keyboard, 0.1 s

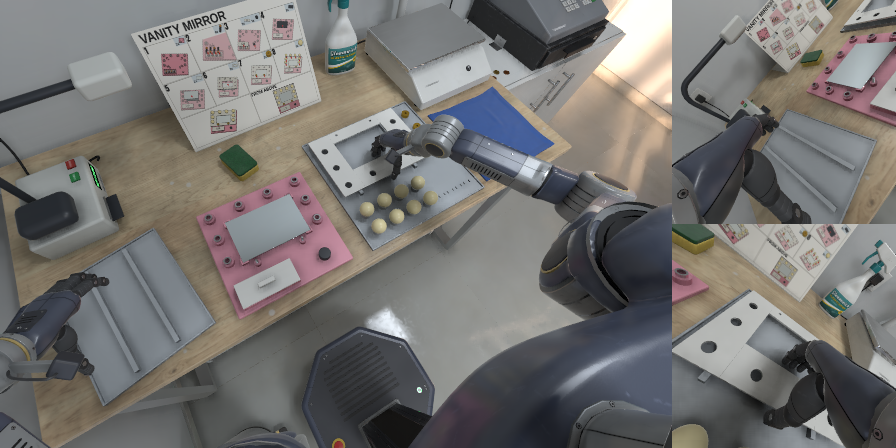R 161 697 531, -4 100 -2, -51 0 86, 75, tips 15 2 125, 21 92 125, 4 92 125, -13 93 121, -27 93 108. L -393 568 80, 1 100 0, 17 0 -98, 96, tips 15 25 116, 21 -119 115, 4 -120 117, -12 -121 113, -28 -116 94. Base. Camera 1611, 3 90 44, 100 -3 0

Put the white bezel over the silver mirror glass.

R> f1 s1 x1
